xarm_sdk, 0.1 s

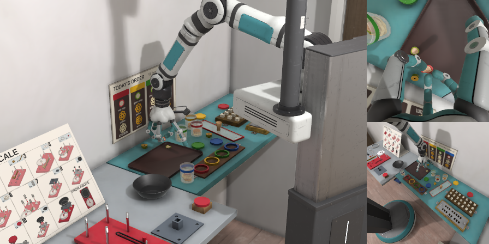R 630 208 60, 0 0 -100, -14 99 0, 19, tips 0 -18 132, 102 -33 138, 10 14 133, -10 14 133, -103 -33 138. Base. Camera -1065 1154 971, 78 -48 -40, -53 -85 -1
arm.set_servo_cartesian([629.6, 208.3, 60.1, 179.9, 0.0, -172.0])
arm.set_gripper_position(100)
arm.move_thumb(0.0, -17.7, 132.2)
arm.move_index(101.5, -32.7, 137.5)
arm.move_middle(9.9, 13.8, 133.0)
arm.move_ring(-9.8, 13.9, 132.6)
arm.move_little(-102.5, -33.3, 137.7)
base.move(0.0, 0.0, 0.0)

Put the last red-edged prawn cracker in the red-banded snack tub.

arm.set_servo_cartesian([642.6, 170.5, 86.2, 179.9, 0.0, -182.7])
arm.set_gripper_position(21)
arm.move_thumb(0.0, -16.0, 130.9)
arm.move_index(101.8, -32.7, 137.3)
arm.move_middle(9.0, 12.6, 131.5)
arm.move_ring(-9.1, 11.8, 131.2)
arm.move_little(-102.4, -33.4, 137.7)
